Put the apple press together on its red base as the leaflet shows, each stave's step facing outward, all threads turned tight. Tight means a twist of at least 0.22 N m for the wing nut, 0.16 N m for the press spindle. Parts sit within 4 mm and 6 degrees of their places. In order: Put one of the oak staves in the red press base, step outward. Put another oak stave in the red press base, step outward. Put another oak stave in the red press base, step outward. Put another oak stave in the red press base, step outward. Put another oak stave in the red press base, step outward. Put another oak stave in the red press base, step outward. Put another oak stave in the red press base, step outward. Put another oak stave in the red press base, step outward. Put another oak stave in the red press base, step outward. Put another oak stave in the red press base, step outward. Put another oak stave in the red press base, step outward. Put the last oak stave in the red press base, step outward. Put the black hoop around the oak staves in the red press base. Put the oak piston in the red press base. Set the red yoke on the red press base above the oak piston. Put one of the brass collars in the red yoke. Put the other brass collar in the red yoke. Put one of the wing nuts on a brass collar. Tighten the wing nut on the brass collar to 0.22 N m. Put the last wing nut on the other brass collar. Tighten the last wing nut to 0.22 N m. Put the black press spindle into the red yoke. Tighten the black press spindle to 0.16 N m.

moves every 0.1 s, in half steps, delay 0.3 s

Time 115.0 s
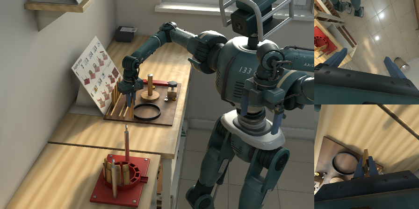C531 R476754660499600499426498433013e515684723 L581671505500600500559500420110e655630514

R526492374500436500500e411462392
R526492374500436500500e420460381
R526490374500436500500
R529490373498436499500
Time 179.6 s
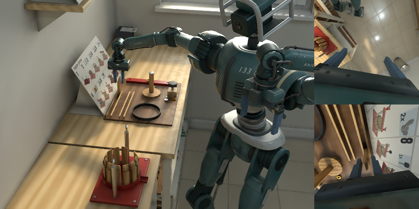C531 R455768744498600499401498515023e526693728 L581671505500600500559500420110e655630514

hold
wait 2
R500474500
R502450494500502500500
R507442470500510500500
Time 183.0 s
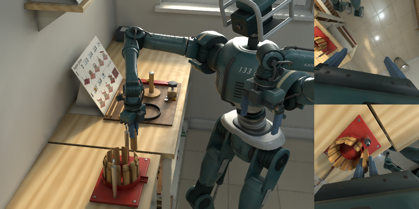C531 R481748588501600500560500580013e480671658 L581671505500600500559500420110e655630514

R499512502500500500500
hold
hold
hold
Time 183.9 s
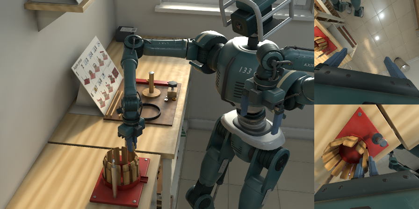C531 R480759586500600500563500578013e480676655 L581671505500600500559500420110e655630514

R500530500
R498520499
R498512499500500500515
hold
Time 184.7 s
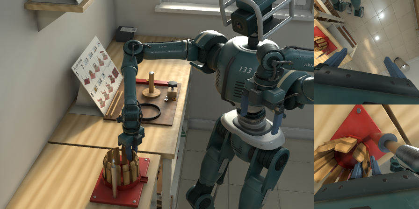C531 R480768586500600501563499578028e480680652 L581671505500600500559500420110e655630514

R500470500
R500442503
R504422508
R507424520
R515448547
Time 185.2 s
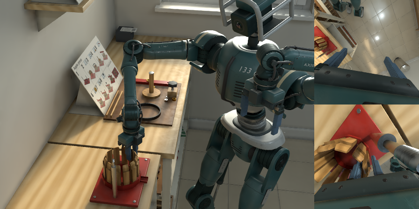C531 R480764586499600501563500578028e480677654 L581671505500600500559500420110e655630514

R524482577501500498497
R533510606e512496597
R538522622e521504611
R543526628500502500500e532514620
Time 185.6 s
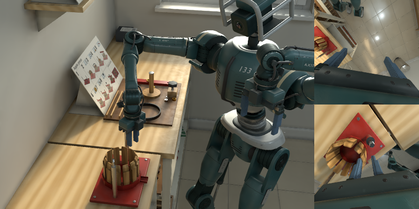C531 R482751593499600501563500578027e481671665 L581671505500600500559500420110e655630514

R543526628
R543528628e562542633
R542530630501500498500e581544635
R534528630e606538631
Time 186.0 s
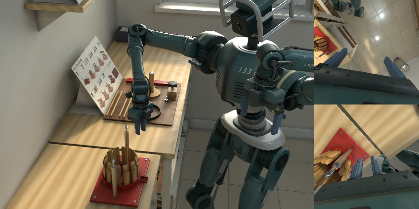C531 R491755618499600500563500577025e487674691 L581671505500600500559500419110e655630514

R523528631e623528622
R498528632e629518604
R470526628
R442526622
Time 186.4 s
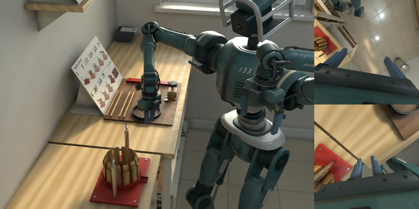C531 R499761645500600500563500577025e509682719 L581671505500600500559500420110e655630514

R429526609500500500500
R431532591e526504509
R445540569500500500500
R468546539
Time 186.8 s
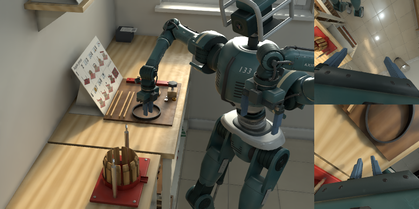C531 R491767672500600500564500577025e529683730 L581671505500600500559500420110e655630514

R488546516
R496530502
R498514499e484490495
hold
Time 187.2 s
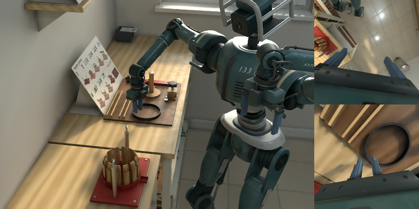C531 R482776684501600500563500577025e527683730 L581671505500600500559500420110e655630514

R501502498
hold
hold
hold
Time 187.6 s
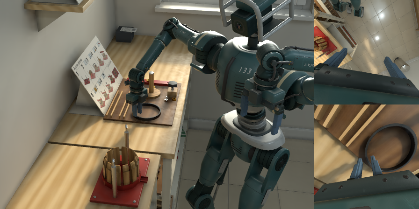C531 R481779684500600500563500577025e525682729 L581671505500600500559500420110e655630514

R500518500503500500500
R498534499504498501475
R498528499
hold
hold
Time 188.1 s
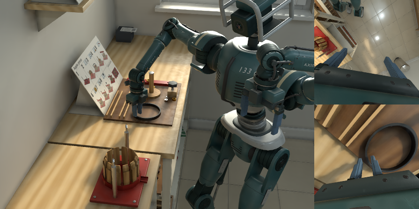C531 R481781684500600501563499577025e522682727 L581671505500600500559500420110e655630514

hold
hold
R500500500501500498500
hold
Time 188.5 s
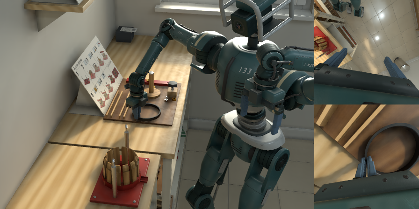C531 R481784684500600502563499578006e521682727 L581671505500600500559500420110e655630514

hold
R500472500
R500442497
R499410489
R495390476500502500500
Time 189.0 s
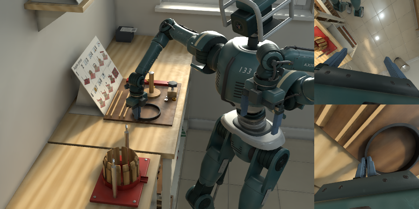C531 R481783684500600502563498578006e522682727 L581671505500600500559500420110e655630514

R490386457500504500500
R486392439500504500500
R483408417500504500500
R478424400501506498500
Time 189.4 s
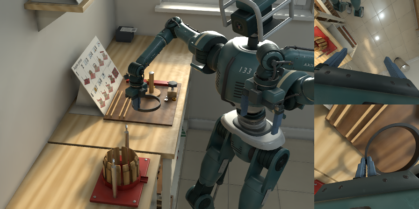C531 R481763681500600502564498577006e528681730 L581671505500600500559500420110e655630514

R475442388501508498500
R475456381500508500500
R476466376497506500500
R474470377497506500500e411484409 Le498500499
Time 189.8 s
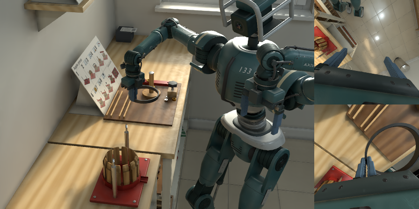C531 R477745663500600503567498574006e513681722 L581671505500600500559500420110e655630514

R474470377500508500500
R474470377500508500500
R476470376499508502500
R475470378499508502500
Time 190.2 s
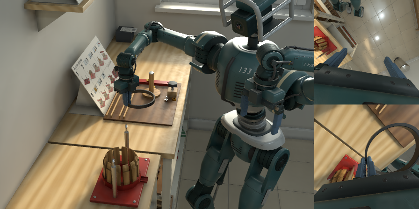C531 R471737637500600502571499571006e494678703 L581671505500600499559500420110e655630514

R475470378497508500500
R474470377497506500500e471480383
R474472377499506502500e481480377
R474474377499508502500e492482376
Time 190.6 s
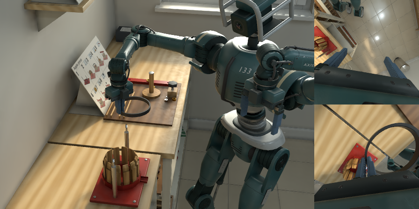C531 R466731610500600502575499566006e483675679 L581671505500600500559500420110e655630514

R477486379499508502500
R475504385499506502500
R477534402499506502500
R481562423
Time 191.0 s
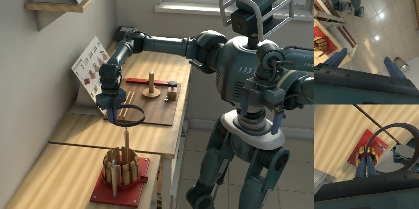C531 R460726584500600501579499562006e481671652 L581671505500600500559500420110e655630514

R488582450499502502500
R492588474498502499500
R494576491
R497554498
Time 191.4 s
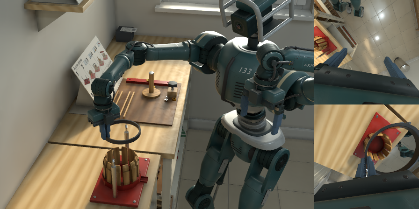C531 R456734564500600501581500559006e484677632 L581671505500600500559500420110e654630514

R499530502
R500514503
hold
hold
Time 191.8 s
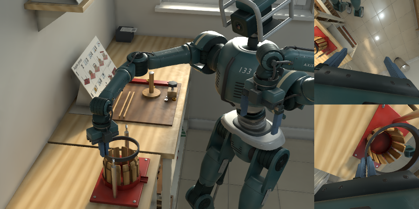C531 R455748562500600500581500558006e485684630 L581671505500600500559500420110e654630514

hold
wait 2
R500500500500500503500
R500500503500500507500
R500500503497500510500
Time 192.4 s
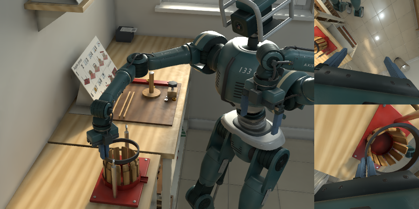C531 R455749562500600500581500558006e485684630 L581671505500600500559500420110e654630514

R500498503497500510500
R503502502498500509500
R500506503
R500510503
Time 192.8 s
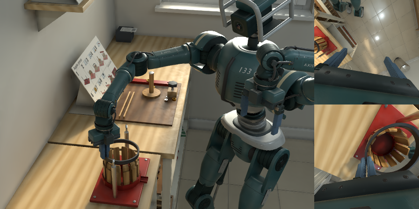C531 R455749563494600499581506558006e484683633 L581671505500600500559500420110e654630514

R500510500
R501510498
R501510498
R500510500
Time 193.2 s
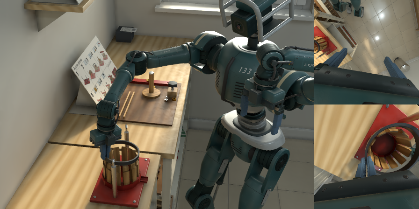C531 R455751563491600498581508558006e484684634 L581671505500600500559500420110e654630514

R500510500
R502510501
R502512501
hold
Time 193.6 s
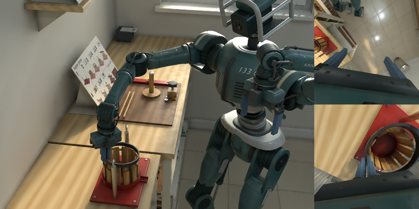C531 R455753563491600498581508558006e484685633 L581671505500600500559500420110e654630514

R500504500
R500500500500500500510
hold
hold
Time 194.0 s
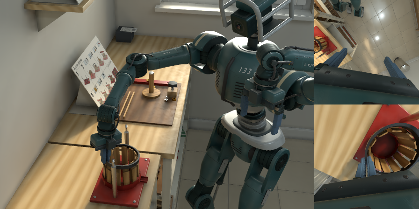C531 R455755563491600498581508558006e484686633 L581671505500600500559500420110e654630514

hold
hold
hold
R500474503
R501450511
